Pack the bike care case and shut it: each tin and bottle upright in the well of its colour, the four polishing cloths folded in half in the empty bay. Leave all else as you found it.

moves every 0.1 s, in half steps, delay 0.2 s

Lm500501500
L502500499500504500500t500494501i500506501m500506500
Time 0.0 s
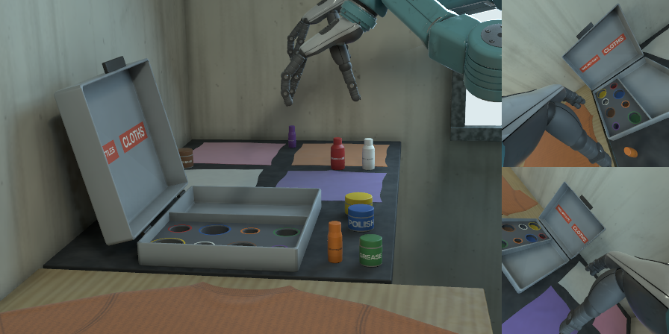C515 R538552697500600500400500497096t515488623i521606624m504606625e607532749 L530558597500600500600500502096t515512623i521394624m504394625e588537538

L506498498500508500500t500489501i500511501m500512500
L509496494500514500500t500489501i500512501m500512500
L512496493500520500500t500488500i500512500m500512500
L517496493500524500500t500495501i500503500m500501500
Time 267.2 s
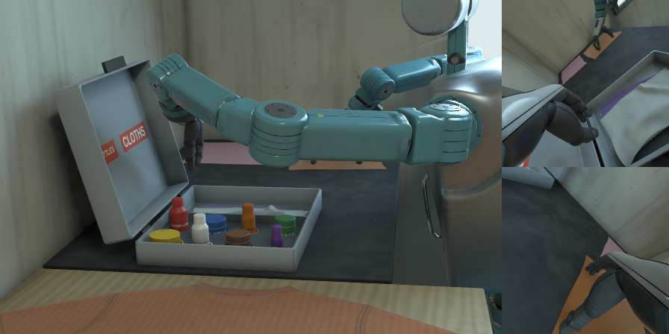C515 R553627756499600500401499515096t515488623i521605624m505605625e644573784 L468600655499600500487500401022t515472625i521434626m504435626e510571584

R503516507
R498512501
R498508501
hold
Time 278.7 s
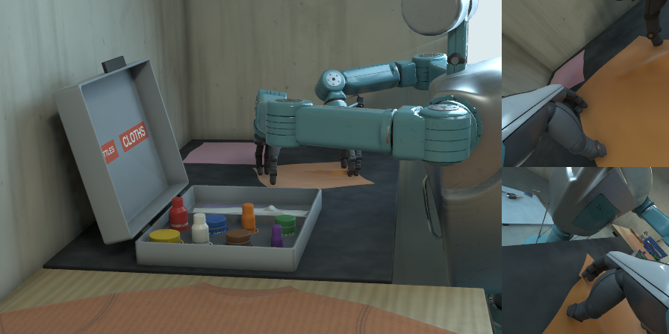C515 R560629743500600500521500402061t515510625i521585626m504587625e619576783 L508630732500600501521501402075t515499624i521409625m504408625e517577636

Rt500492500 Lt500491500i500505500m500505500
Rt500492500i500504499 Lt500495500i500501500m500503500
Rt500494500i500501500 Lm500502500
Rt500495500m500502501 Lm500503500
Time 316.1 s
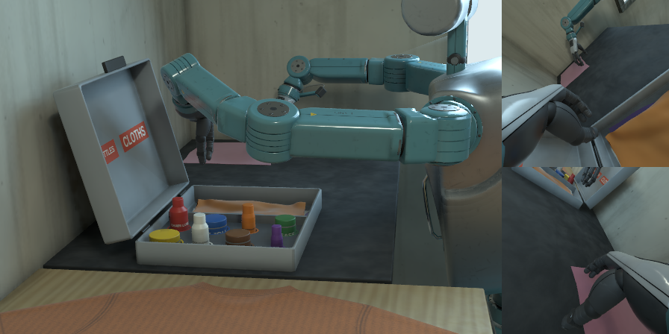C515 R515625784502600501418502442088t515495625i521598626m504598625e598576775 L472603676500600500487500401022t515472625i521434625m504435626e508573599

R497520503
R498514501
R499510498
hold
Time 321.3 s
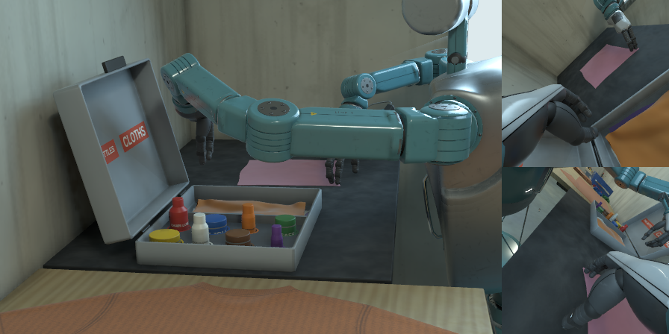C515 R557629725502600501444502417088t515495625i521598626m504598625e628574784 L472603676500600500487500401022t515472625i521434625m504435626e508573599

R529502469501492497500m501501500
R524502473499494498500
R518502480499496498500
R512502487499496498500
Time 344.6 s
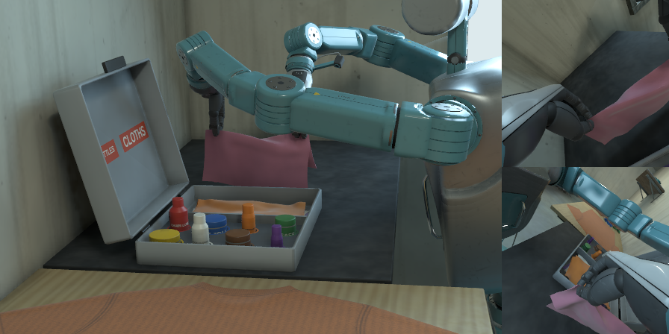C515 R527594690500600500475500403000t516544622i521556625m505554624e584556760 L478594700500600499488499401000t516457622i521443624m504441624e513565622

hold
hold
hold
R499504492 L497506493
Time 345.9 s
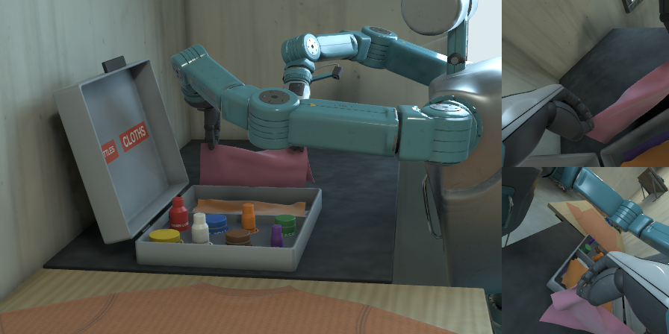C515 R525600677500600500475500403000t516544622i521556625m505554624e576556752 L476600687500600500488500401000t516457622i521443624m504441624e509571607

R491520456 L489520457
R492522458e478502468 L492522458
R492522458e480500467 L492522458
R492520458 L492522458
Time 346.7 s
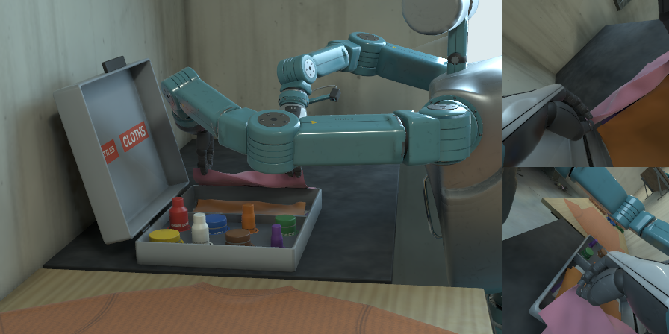C515 R521610659500600500475500403000t516544622i521556625m505554624e567559739 L472610669500600500487500401000t516457622i521443624m504441624e509578590

R492522458 L490522459e504506468
R492522458 L490522459
R493522460e484522465 L491520461
R493520460e485532467 L493522460
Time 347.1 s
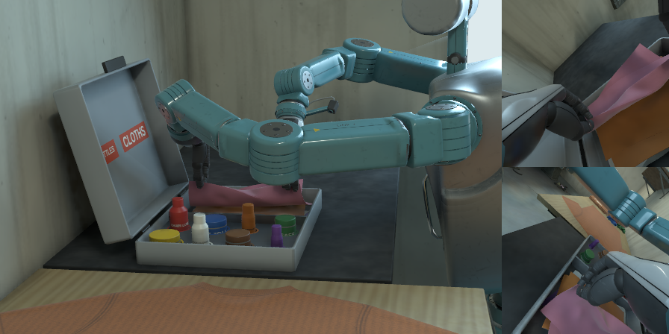C515 R519614650500600500475500403000t516544622i521556625m505554624e564562731 L470615660500600500487500401000t516457622i521443624m504441624e510580583

R493518466e486536471 L492520464
R493516473 L493516471
R494512481 L496510480
R496508484 L499508486
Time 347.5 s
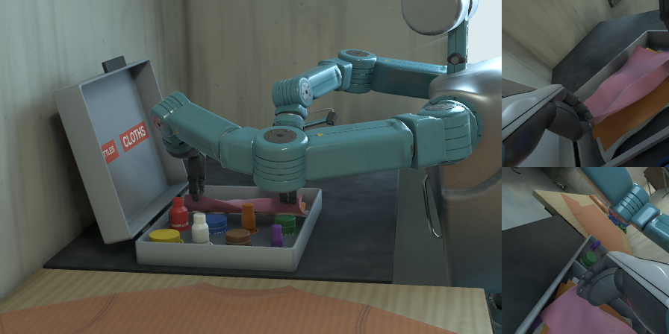C515 R518619642500600500475500403000t516544622i521556625m505554624e561568724 L468619652500600500487500401000t516457622i521443624m504441624e511582578

R499504492 L499504492
L499502498
hold
hold
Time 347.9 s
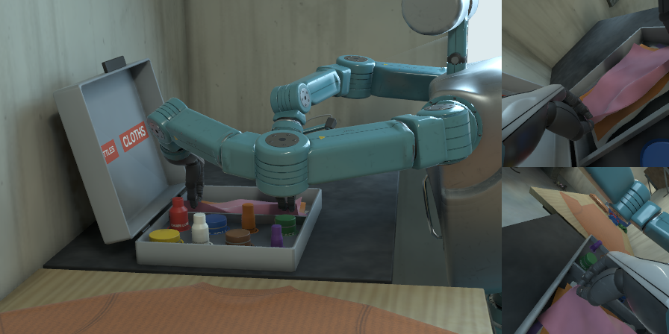C515 R517620639500600500475500403000t516544622i521556625m505554624e560569722 L468620649500600500487500401000t516457622i521443624m504441624e512582577

R501494502 L501494502
R500486506 L500486506
R503478512 L502480510
R503474514 L502476510500498500500
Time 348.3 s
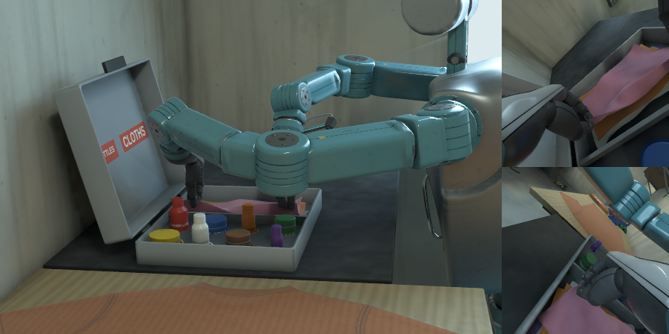C515 R517619639500600500475500403000t516544622i521556625m505554624e561568723 L468619650500600500487500401000t516457622i521443624m504441624e511582578

R504470516499498498500 L503470512
R505466517 L503468514
R502466521500498500500 L503470514500498500500
R503468523 L504470516
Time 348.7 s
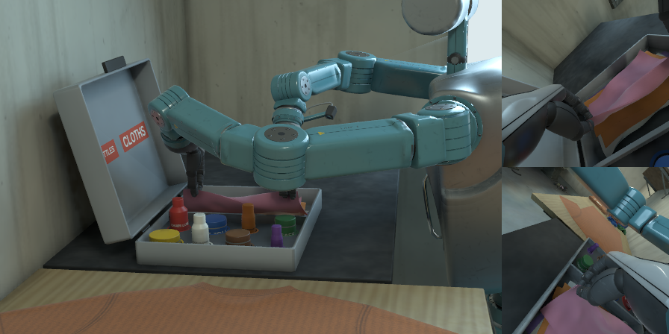C515 R518612643500600500476500403000t516544622i521556625m505554624e562566726 L468613652500600500488500401000t516457622i521443624m504441624e511579580

R505470524500496500500 L505472517500498500500
R505472528500494500500 L504476520500496500500
R505474528500494500500 L504478522500496500500
R506476530502494499500e510484520 L504480522500496500500
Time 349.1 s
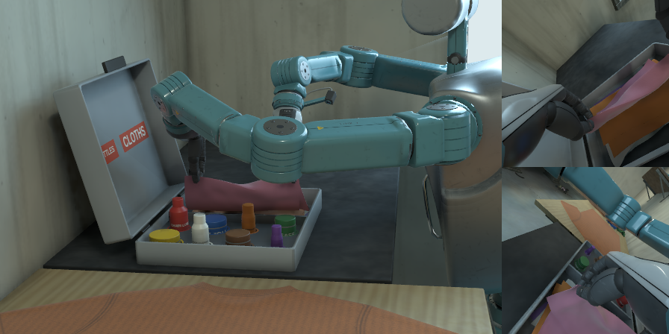C515 R519606648500600500478500402000t516544622i521556625m505554624e563563730 L469607656500600500490500400000t516457622i521443624m504441624e510577582

R507482534502494499500 L504484522500496500500
R506486536499494498500 L506488519500496500500
R504492537499494498500 L506492519500494500500e499488507
R505498539500492500500 L504494520500494500500
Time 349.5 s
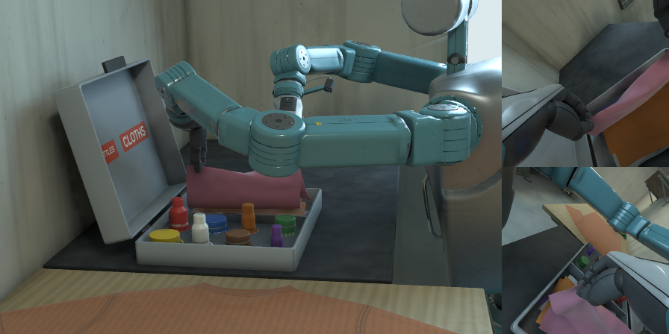C515 R520601655500600500483500402000t516544622i521556625m505554624e565562735 L470604661500600500493500400000t516457622i521443624m504441624e509575585

R507500538500492500500 L504496520500494500500
R507500538500492500500 L504498520500494500500
R505500535500494500500 L503498518500494500500
R504500531502494499500 L503498514
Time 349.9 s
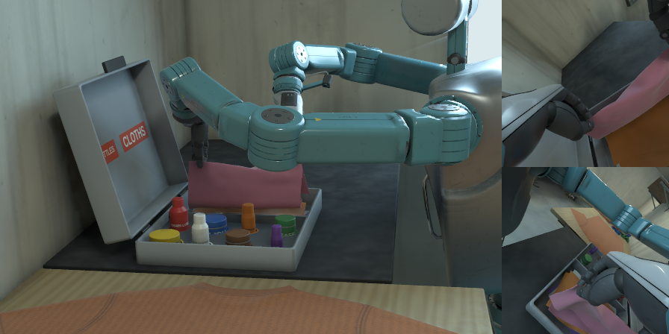C515 R521601664500600500488500401000t516544622i521556625m505554624e567564741 L471603665500600500498500400000t516457622i521443624m504441624e509574587

R503500523 L502500510502496499500
R502500516500498500500 L501500508
R501500508
hold
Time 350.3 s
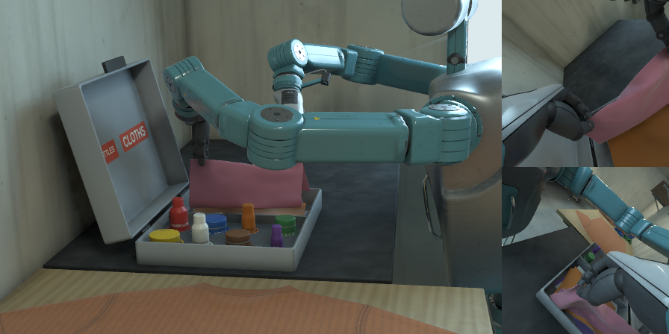C515 R522601669500600500491500400000t516544622i521556625m505554624e569565744 L471603668500600501501501400000t516457622i521443624m504441624e509574588

hold
hold
hold
R499506498 L501504497
R500514494 L500508494498500501500
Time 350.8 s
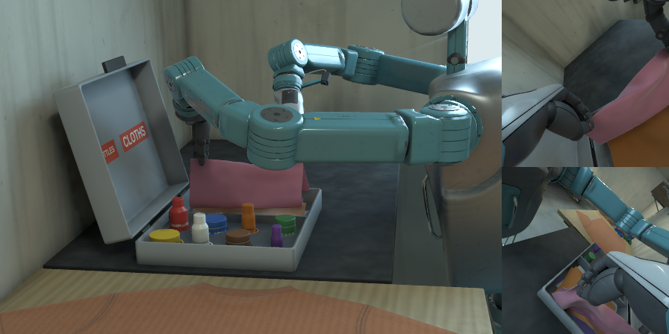C515 R522601669500600500491500400000t516544622i521556625m505554624e569565744 L472602668500600501501501400000t516457622i521443624m504441624e509574588

R498520490 L498512490
R497522486500498500500e494504491 L497516486
R495524483 L497518482
R496524478 L496518480
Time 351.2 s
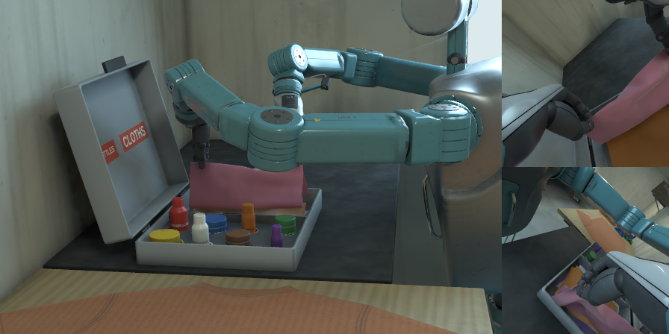C515 R521605667500600500492500400000t516544622i521556625m505554624e568566743 L471605666500600500501500400000t516457622i521443624m504441624e509575587

R496522474 L495518476
R495520472 L494520474
R493520473 L494520474
R494520474 L496520474
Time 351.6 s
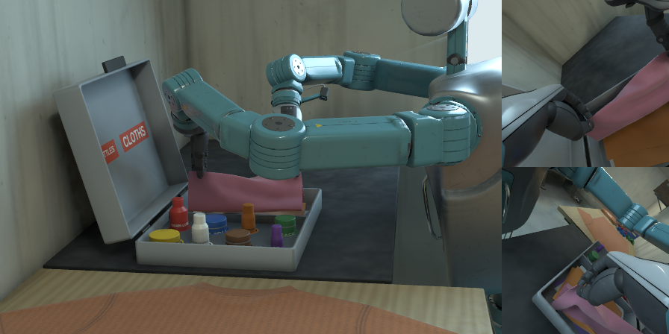C515 R520610662500600500492500400000t516544622i521556625m505554624e566568739 L470609661500600500501500400000t516457622i521443624m504441624e510577582

R495520476 L496522474
R496522478 L495524476
R496522480 L495524476
R495522483 L496524478e506504483
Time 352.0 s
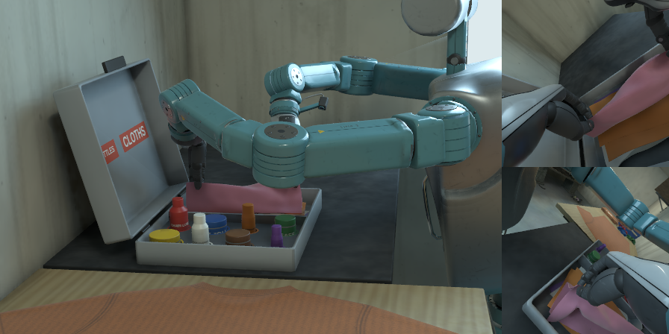C515 R519614657500600500492500400000t516544622i521556625m505554624e564571735 L469614655500600500500500400000t516457622i521443624m504441624e511580578

R496518484 L497522482
R497516486 L496520484
R498514490 L497516488
R497510493 L497510493
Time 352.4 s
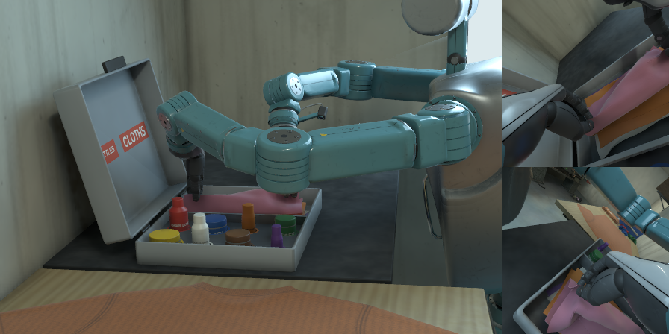C515 R519618653500600500492500400000t516544622i521556625m505554624e562573732 L469619651500600500501500400000t516457622i521443624m504441624e512581575

L499504496
hold
hold
R502500495 L500500496
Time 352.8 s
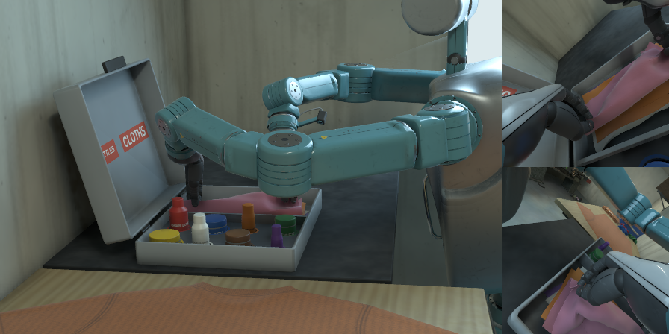C515 R518620652500600500492500400000t516544622i521556625m505554624e562574731 L468620650500600500500500400000t516457622i521443624m504441624e513582574

R502500488500502500500 L500500494
R500500483 L497498493500502500500
R499500481500502500500e497490486 L496498491
R498498484 L497500493
R499498486501502502500 L499500492
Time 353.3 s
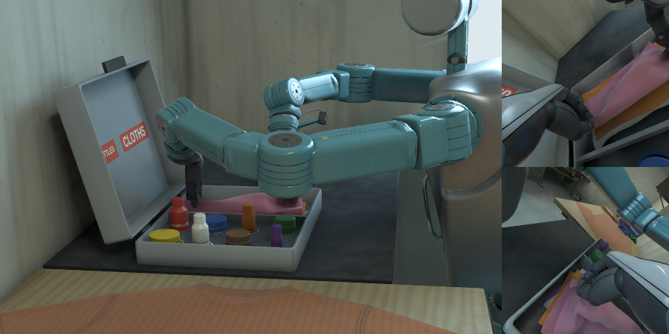C515 R518620650500600500491500400000t516544622i521556625m505554624e561573729 L468620649500600500500500400000t516457622i521443624m504441624e513582574

hold
hold
hold
Rt501511496i499491497m500498499 Lt501495498i500504499
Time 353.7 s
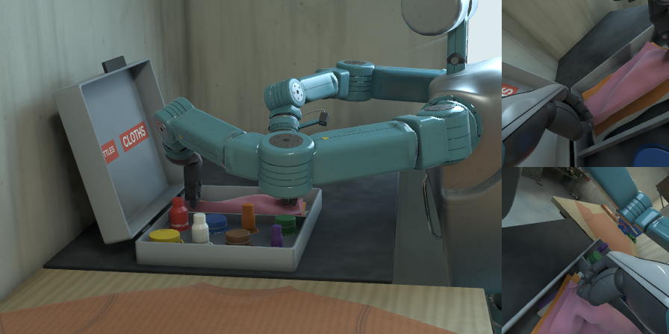C515 R518619647499600500490500400000t516544622i521556625m505554624e561572728 L468620647500600500500500400000t516457622i521443624m504441624e513582573

Rt500500499i500498499m500504500 Lt500503500i500499500m500498500
Rt499488501i500507500m499510501 Lt499512502i500493501m500494501
Rt499484502i500510501m499512502 Lt499515503i500491502m500492502
Rt500484502i500510501m500509501 Lm500494501
Rt500491501 Lt500507501
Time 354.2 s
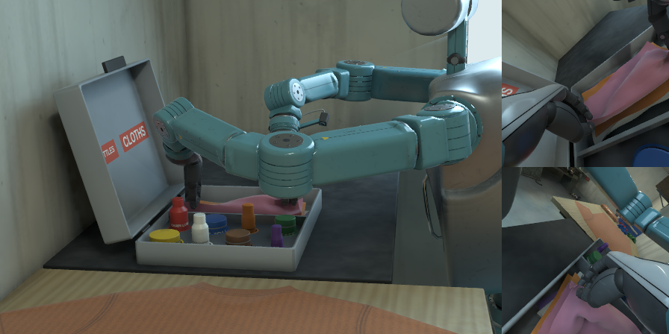C515 R518619647499600500490500400012t515535623i521561625m504562625e561572728 L468620647500600500500500400014t515466623i521438625m504436625e513582573

Rt500497500i500502500m500501500
hold
hold
hold
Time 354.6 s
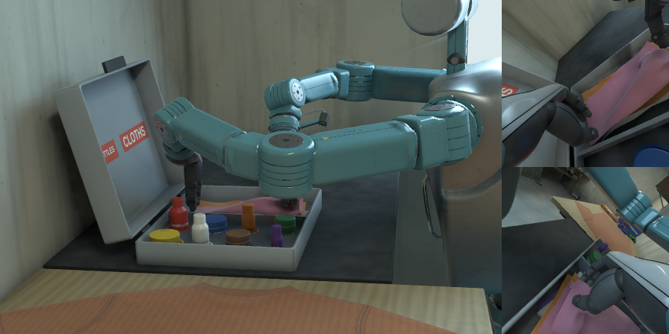C515 R518619647500600500490500400025t515527624i521567625m504567625e561572728 L468620648500600500500500400024t515472624i521434626m504434625e513582573

hold
R500492500 L500492500500502500500
R500484500 L500482500
R500474500499500498500 L498472501
R500468500 L499466503
R501462502 L501460504
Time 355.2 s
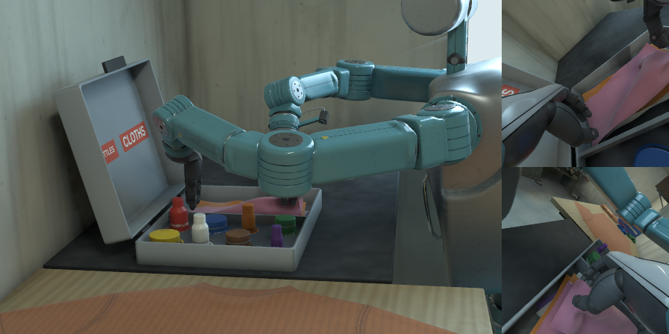C515 R518617647500600500490500400024t515527624i521567625m504566625e561571728 L468617647500600500499500400024t515473624i521434626m504433625e513581574

R503456507500502500500 L504454505500502500500
R507454517498504501500 L506452509
R512460523500504500500 L507454512
R512464525500506500500e513472527 L508458514500502500500e498476512
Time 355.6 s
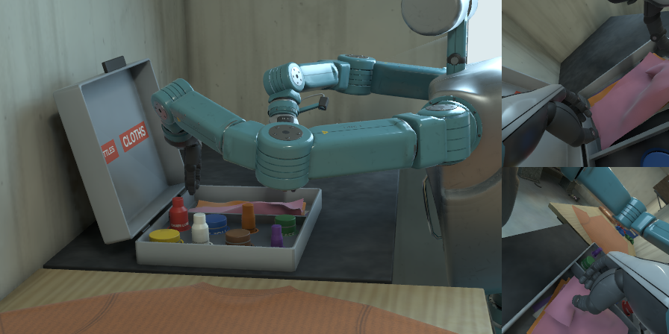C515 R518608648500600500489500401024t515527624i521567625m504566625e562567729 L468608648500600500498500400024t515473624i521434626m504433625e512577576

R514468525 L509464512
R511474522500504500500 L506472510
R509480516 L506478509
R504488509499502498500 L502488506
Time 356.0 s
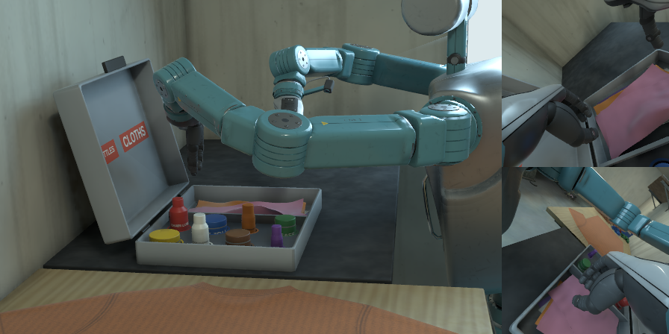C515 R521601654500600500486500401024t515527624i521567625m504566625e565562735 L470600651500600500497500400024t515473624i521434626m504433625e511573578

hold
hold
hold
R499510496t500505500i500495500m500495500
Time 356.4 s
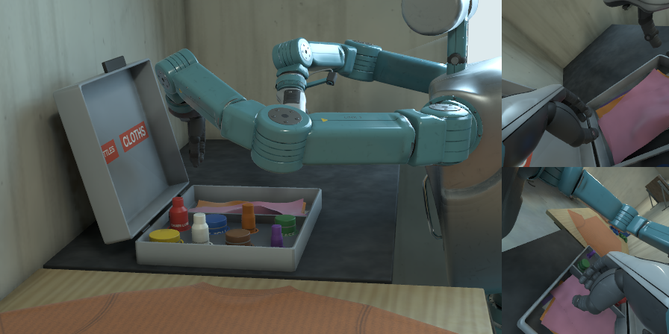C515 R522599655501600499484499401024t515527624i521567625m504566625e566561736 L470598652500600500497500400024t515473624i521434626m504433625e511572579

R497520493
R496528489i500494500m500494500
R495534487t500504500i500494500m500494500
R492538486503502501500t500503500i500494500m500494500
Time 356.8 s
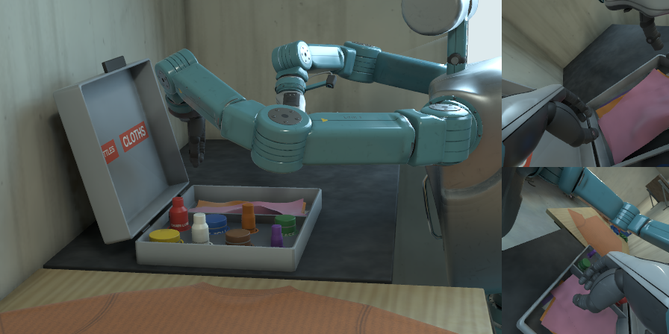C515 R522601654501600499485499401016t515531624i521563626m504562626e565563735 L470598652500600500497500400024t515473624i521434626m504433625e511572579

R492540486t500503501i500494500m500494500
R493542483t500504501i500494500m500494500e492516486
R494544485t500504500i500494500m500494500e493518488
R496544489t500507499e495518493
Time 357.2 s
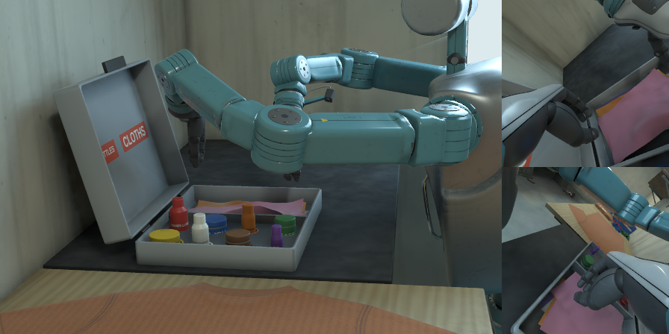C515 R520610651500600500484501401006t515534625i521556626m504555626e563567732 L470598652500600500497500400024t515473624i521434626m504433625e511572579

R497544493t500507499
R499538496t500506498i500495498m500498499
R499534498t501512496i499491496m500496498
R500528500
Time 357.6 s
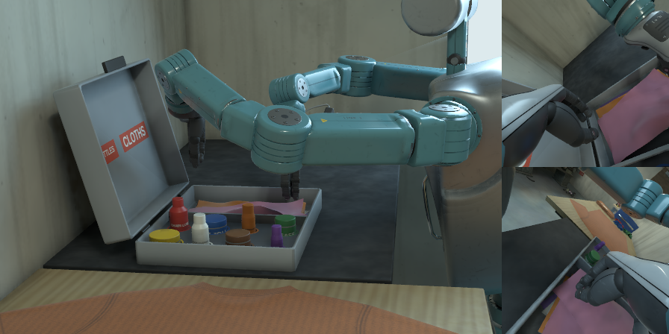C515 R519619649500600501484501401000t515541624i521552626m504550626e562571731 L470598652500600500497500400024t515473624i521434626m504433625e511572579

R500522500t501503499i500497499m500500499 L500500500
R500516500i500497499
R500510500
Rt500503499i500497499
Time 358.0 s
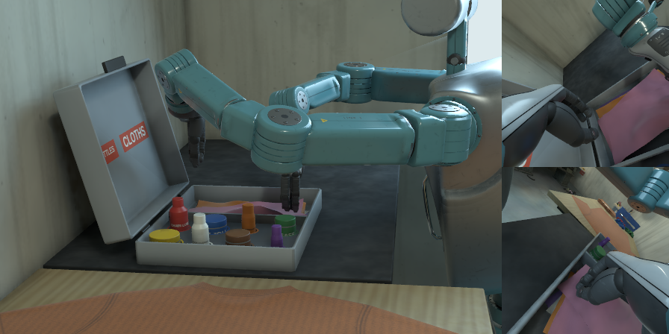C515 R519625649500600500484500401000t515542624i521551626m504549625e562574731 L470598652500600500497500400024t515473624i521434626m504433625e511572579

Rt501510497i499491497m501496499
R500500500t502517494i498486495m501494498
Rt502518493i498485494m501493498
hold
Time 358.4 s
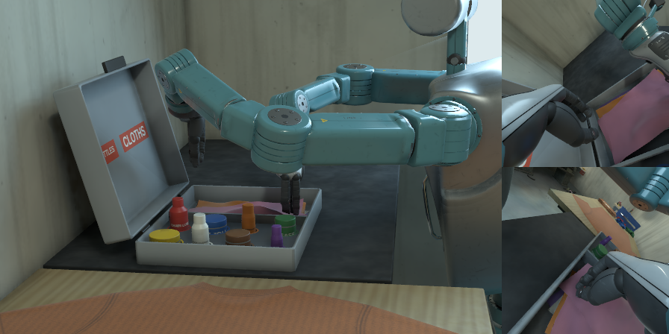C515 R519626649500600500484500401000t515542624i522550626m504549624e562575731 L470598652500600500497500400024t515473624i521434626m504433625e511572578

R500500504t503518493i497486494m500494497
R499498509498502501500i495490496
R500498511t503517493m500493497
R499500513i496489495
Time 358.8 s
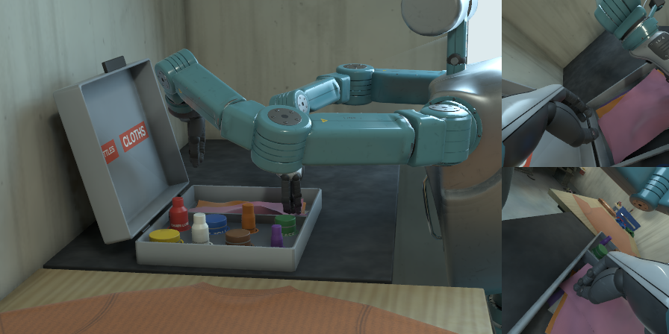C515 R519626650500600500484500401000t514545623i523546624m504548625e562575732 L470598652500600500497500400024t515473624i521434626m504433625e511572578

R500500515t501498501i497505502m500502500
R500500515t500496501i497507502m500503500
R499500513i498506502
R500500511t501500500i500501500
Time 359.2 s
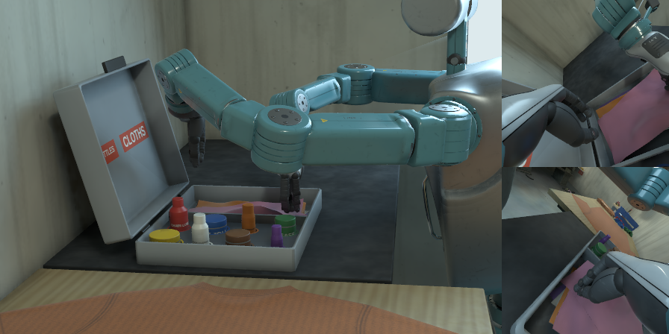C515 R519625652500600500483500401000t513544624i523547625m504549626e563575734 L470598652500600500497500400024t515473624i521434626m504433625e511572579

R500500506t501501499
Rt501502499i500498499
Rm500499499
hold
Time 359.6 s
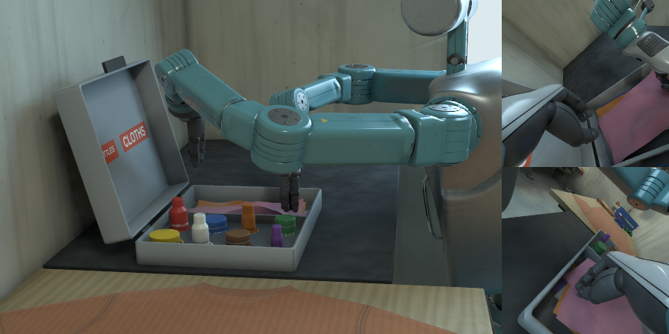C515 R519625654500600500483500401000t514544623i523551626m504551625e563575736 L470598652500600500497500400024t515473624i521434626m504433625e511572579

Rm500499500
R500492500
R499486498e501484497
R501484491502500499500
R501488482
R501498476
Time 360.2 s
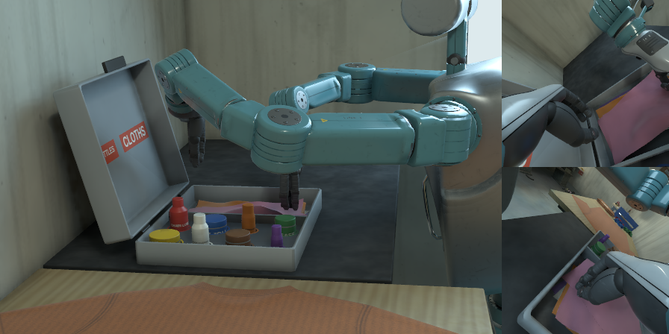C515 R519623654500600500483500401000t514543623i522551625m504550626e563573735 L470597652500600500497500400024t515473624i521434626m504433625e511572579

R500506478
R501514487
R500518496
R500514500
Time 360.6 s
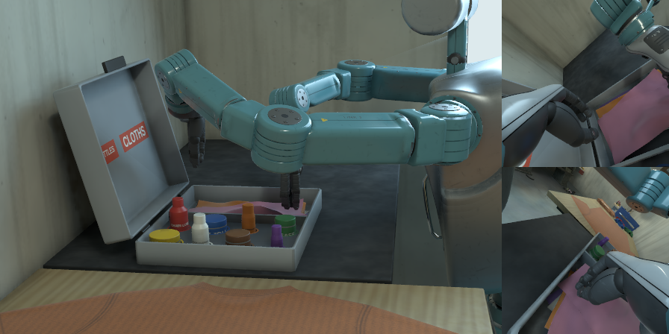C515 R519623650500600501483501401000t514543623i522551625m504550626e562573731 L470598652500600500497500400024t515473624i521434626m504433625e511572579

R500510500
Rt501504498i499494498m500495499
R500504500t502512496i498489496m501493498
Rt503518493i497485494m501491496
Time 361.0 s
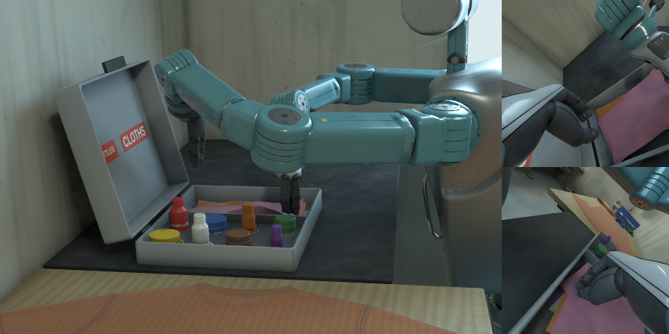C515 R519626649500600500483500401000t514543623i522551625m504550626e562575731 L470598652500600500497500400024t515473624i521434626m504433625e511572579

hold
hold
Rt504517493i497488494
hold
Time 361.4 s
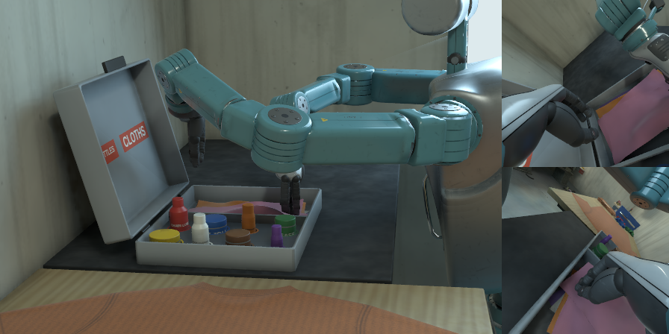C515 R519627649500600500483500401000t513545623i522546624m503548626e562575731 L470598652500600500497500400024t515473624i521434626m504433625e511572579

hold
R501500502
R502500506498498501500
R501500508
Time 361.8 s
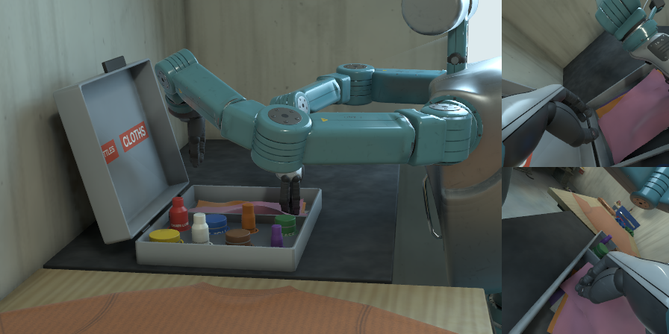C515 R519627650500600500483500401000t513546623i522547625m503548626e562575731 L470598652500600500497500400024t515473624i521434626m504433625e511572579

R500500511
R498502512
R499502513
R498500512
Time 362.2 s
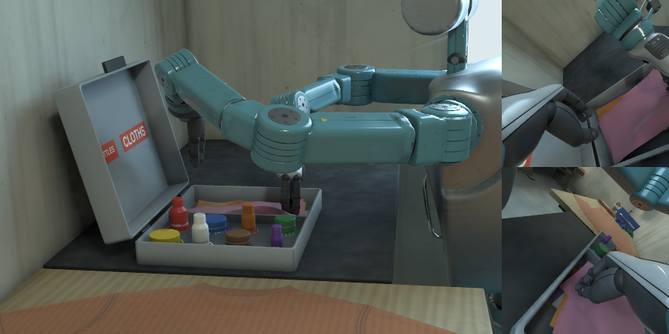C515 R519627652500600500484500401000t513546623i522547625m503548626e563575733 L470598652500600500497500400024t515473624i521434626m504433625e511572579

R499500509
hold
R501500502
hold
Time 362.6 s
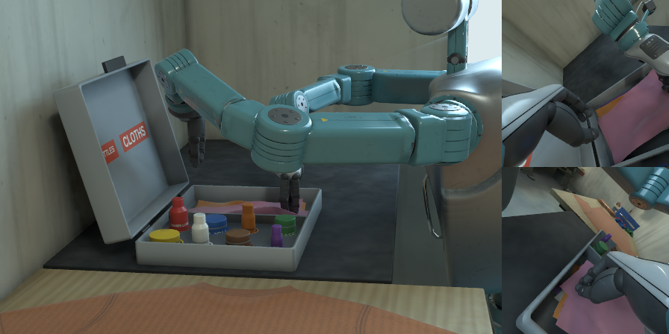C515 R519627653500600500484500401000t513546623i522547625m503548626e563576735 L470598652500600500497500400024t515473624i521434626m504433625e511572579

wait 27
R500500504502502499500
R499498509
R499498513
R500500515
R500500515
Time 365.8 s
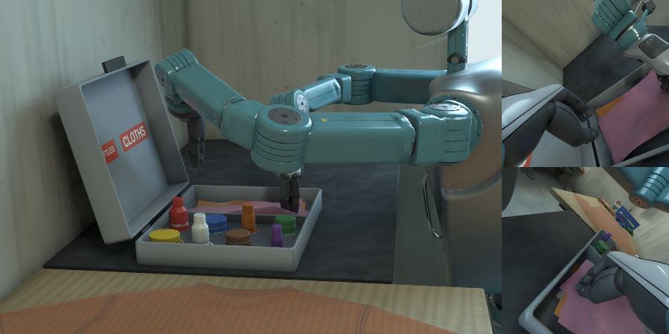C515 R519626655500600500483500401000t513546623i522547625m503548626e564575736 L470598652500600500497500400024t515473624i521434626m504433625e511572579

R499500513
R499500513
R499500513
R499500513
